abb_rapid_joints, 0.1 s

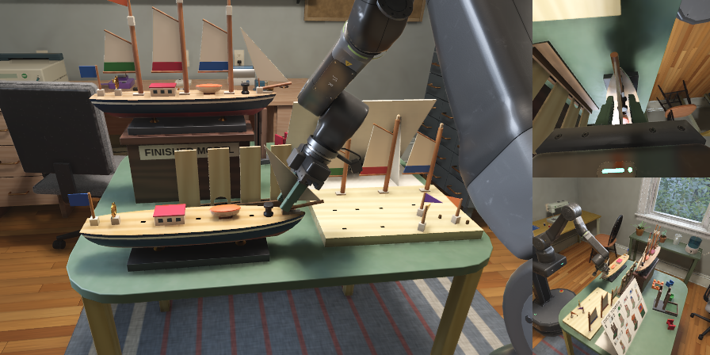R joints -6 53 77 39 52 74, 581 121 123, 3 50 -86, -100 6 0, 26. Torso joints 511. Base. Camera -97 303 524, 88 -18 -44, -19 -98 2
MoveAbsJ [-6.3,53.3,77.4,39.4,51.8,74.4], vmax, fine, tool0;
g_MoveTo 25.9;
Set_torso [510.9];
Set_base [0.0,0.0,0.0];

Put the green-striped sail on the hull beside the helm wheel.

MoveAbsJ [-6.3,52.8,77.3,39.2,52.2,74.8], vmax, fine, tool0;
Set_base [0.0,0.1,0.0];
